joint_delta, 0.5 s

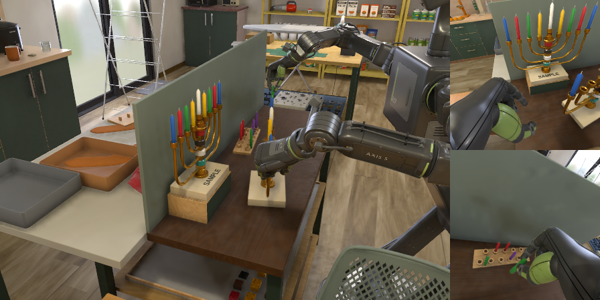R joints 108 68 -99 123 -120 88 -79, 473 -312 1080, 14 13 -98, 74 -67 2, 0, tips 15 37 124, 16 59 125, 7 45 63, -10 42 56, -22 42 51. L joints 77 76 -70 94 110 -56 12, 504 327 1072, -9 -50 -86, -99 17 0, 20, tips 15 -23 124, 15 -71 126, 7 -43 74, -10 -40 66, -22 -39 60. Torso joints 454. Base. Camera 570 1166 1542, 6 -89 -45, -100 -6 0

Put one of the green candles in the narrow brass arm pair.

R558385553593606574577500t501510497i501491497m500500500r500500500l500500500 L499499499498500501499499t500500500i500500499m500500500r500500500l500500500
